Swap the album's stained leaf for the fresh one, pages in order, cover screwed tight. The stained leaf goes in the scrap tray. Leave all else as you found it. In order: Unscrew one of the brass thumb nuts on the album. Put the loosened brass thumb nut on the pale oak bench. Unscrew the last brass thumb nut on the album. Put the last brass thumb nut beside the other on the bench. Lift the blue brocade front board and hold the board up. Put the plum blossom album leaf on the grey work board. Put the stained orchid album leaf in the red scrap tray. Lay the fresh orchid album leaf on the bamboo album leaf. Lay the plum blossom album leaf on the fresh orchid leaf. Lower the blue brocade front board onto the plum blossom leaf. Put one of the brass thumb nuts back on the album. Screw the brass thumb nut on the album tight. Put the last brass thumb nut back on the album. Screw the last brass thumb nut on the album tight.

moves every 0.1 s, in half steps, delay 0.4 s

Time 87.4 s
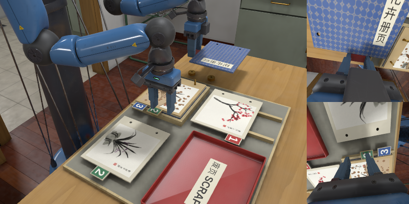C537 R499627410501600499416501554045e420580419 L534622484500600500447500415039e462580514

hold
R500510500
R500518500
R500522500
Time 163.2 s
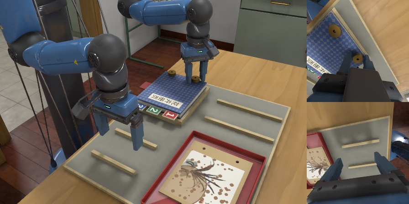C537 R477621371501600500415501553094e414580418 L531627446500600500598500521028e477580504

L500500500500600500504
L500500500500610500500
L500500500500612500500
L500500500500612500500
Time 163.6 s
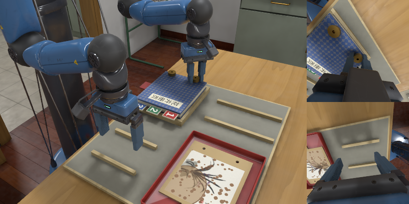C537 R477621371501600500415501553094e414580418 L531627446500600500600500506025e477580504

L500500500500612500500
L500500500500612500500
L500500500500612500500
L500500500500612500500
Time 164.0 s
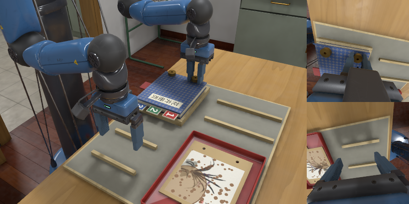C537 R477621371501600500415501553094e414580418 L531627446500600500572500431025e477580504

L500500500501612498500
L500500500501612498500
L500500500500612500500
L500500500500612500500
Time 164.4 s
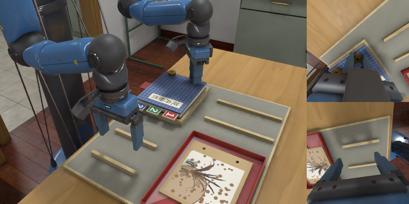C537 R477621371501600500415501553094e414580418 L531627446500600500496500400025e477580504

L500500500500612500500
L500500500500612500500
L500500500500612500500
L500500500501612498500
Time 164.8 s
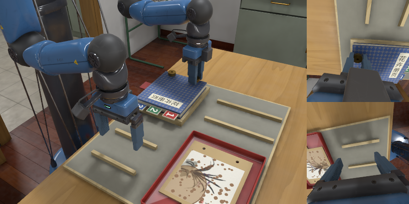C537 R477621371501600500415501553094e414580418 L531627446500600500422500437025e477580504

L500500500501612498500
L500500500500612500500
L500500500500610500500
L500500500500612500500
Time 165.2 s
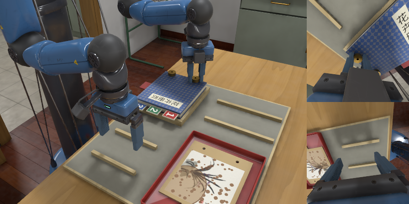C537 R477621371501600500415501553094e414580418 L531627446500600500401500517025e477580504

L500500500500612500500
L500500500500612500500
L500500500500612500500
L500500500500612500500
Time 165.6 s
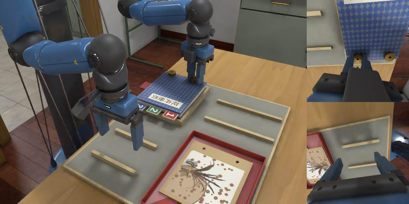C537 R477621371501600500415501553094e414580418 L531627446500600500447500585025e477580504

L500500500500586500500
L500500500500542500500
hold
hold
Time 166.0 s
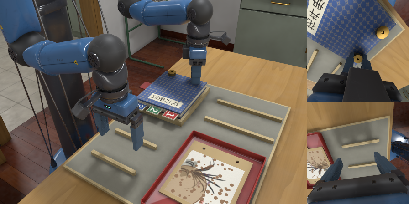C537 R477621371501600500415501553094e414580418 L531627446500600500528500596025e477580504

L500498500500500500512
hold
hold
hold
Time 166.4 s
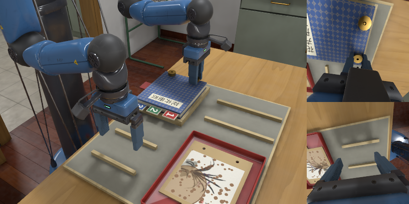C537 R477621371501600500415501553094e414580418 L531627446500600500555500584025e477580504

L500500500500492500500
L500500500500452500500
L499500502500410500500
L499500502500392500500
L498500499500390500500
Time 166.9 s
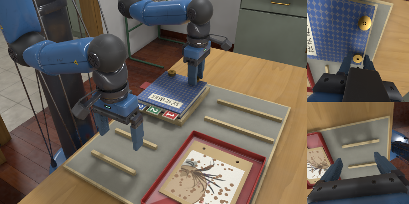C537 R477621371501600500415501553094e414580418 L531627446500600500554500584037e477580504

L498500499500388500500
L500500500500388500500
L500500500500388500500
L500498500500388500500
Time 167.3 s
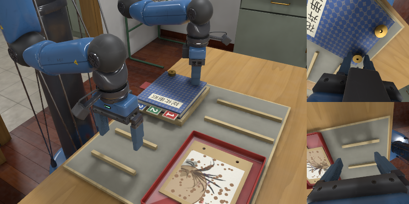C537 R477621371501600500415501553094e414580418 L531627446500600500491500600037e477580504

L500498500500388500500
L500500500500388500500
L500500500500390500500
L500500500500390500500
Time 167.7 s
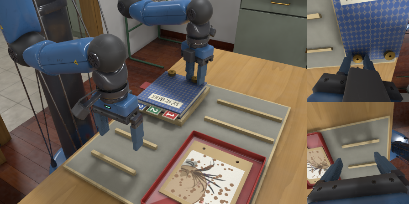C537 R477621371501600500415501553094e414580418 L531627446500600500420500559037e477580504

L500500500500388500500
L500500500500388500500
L500498500500388500500
L500498500500388500500
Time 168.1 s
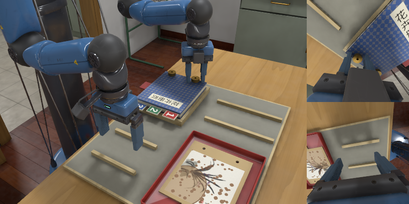C537 R477621371501600500415501553094e414580418 L531627446500600500402500480037e477580504

L500500500500388500500
L499500502500388500500
L499500502498388499500
L500500500498388499500
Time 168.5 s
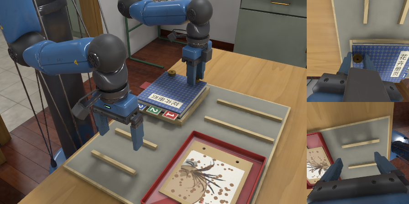C537 R477621371501600500415501553094e414580418 L531627446500600500451500413037e477580504

L500500500500388500500
L500498500500390500500
L500498500500390500500
L500500500500388500500
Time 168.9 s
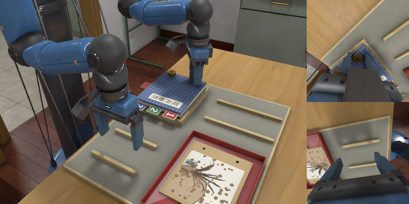C537 R477621371501600500415501553094e414580418 L531627446500600500533500405037e477580504

L500500500500388500500
L500500500500396500482
L500500500500436500500
L500500500500478500500
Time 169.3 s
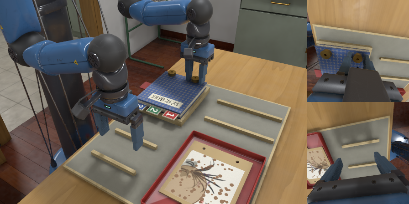C537 R477621371501600500415501553094e414580418 L531627446500600500592500461037e477580504

hold
hold
hold
L500498500500508500500
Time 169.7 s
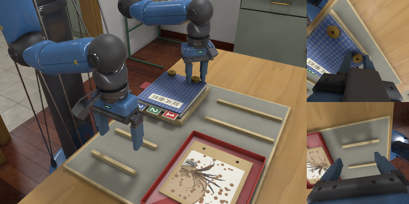C537 R477621371501600500415501553094e414580418 L531627446500600500598500520037e477580504

L500500500500546500500
L500500500500588500493
L500500500500608500504
L500500500500612500500
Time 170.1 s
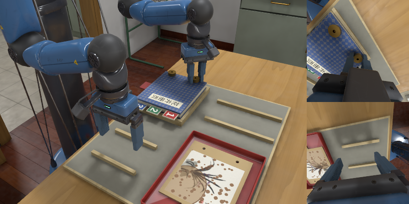C537 R477621371501600500415501553094e414580418 L531627446500600500598500520025e477580503

L500500500500612500500
L500500500500612500500
L500500500500612500500
L500500500500612500500
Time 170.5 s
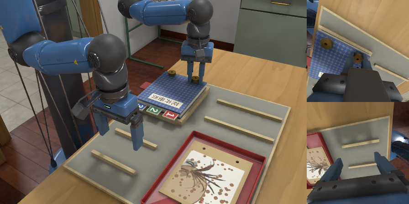C537 R477621371501600500415501553094e414580418 L531627446500600500590500457025e477580504

L500500500500612500500
L500500500500612500500
L500500500500612500500
L500500500500612500500
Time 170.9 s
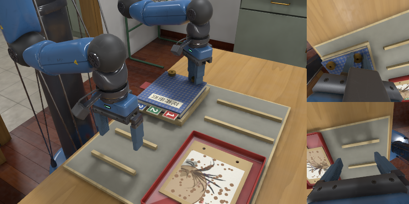C537 R477621371501600500415501553094e414580418 L531627446500600500527500404025e477580504

L500500500500612500500
L500500500500612500500
L500500500502612501500
L500500500502612501500
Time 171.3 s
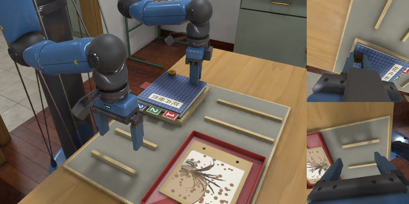C537 R477621371501600500415501553094e414580418 L531627446500600500446500416025e477580504

L500500500500612500500
L500500500500612500500
L500500500500612500500
L500500500500612500500
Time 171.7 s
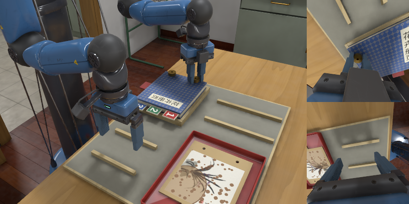C537 R477621371501600500415501553094e414580418 L531627446500600500401500485025e477580504

L500500500500612500500
L500498500500610500500
L498500499500610500500
L498500499500612500500
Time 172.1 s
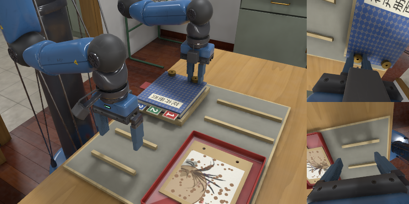C537 R477621371501600500415501553094e414580418 L531627446500600500423500564025e477580504

L498500499500612500500
L500500500500604500500
L500500500500566500500
hold
